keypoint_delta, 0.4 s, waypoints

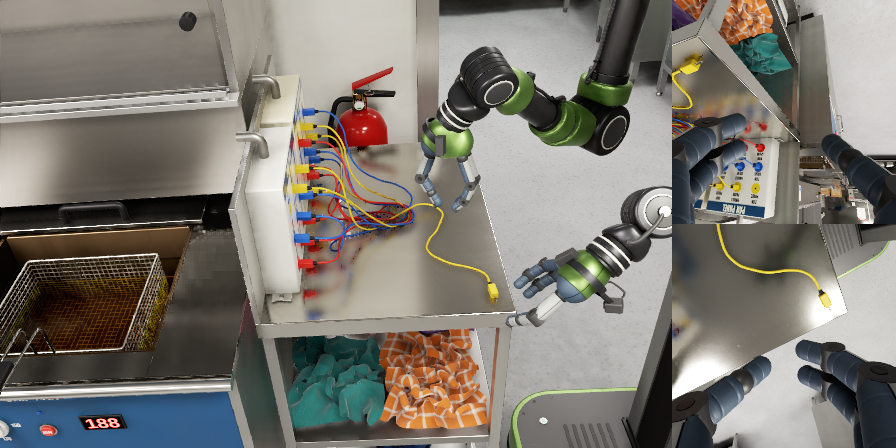R 141 685 959, 0 98 -18, 91 -8 -40, 20, tips 0 -19 145, 12 18 146, -12 18 146. L 227 737 742, -62 73 30, -44 0 -90, 60, tips 0 39 145, 12 -38 147, -12 -38 147. Base. Camera 878, -5 60 80, 100 9 0

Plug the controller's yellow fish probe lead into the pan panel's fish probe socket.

R580610459504500488520503526t500499500i500501500m500501501 L501500500497499496501500504t500501500i500500500m500499500 B500500500
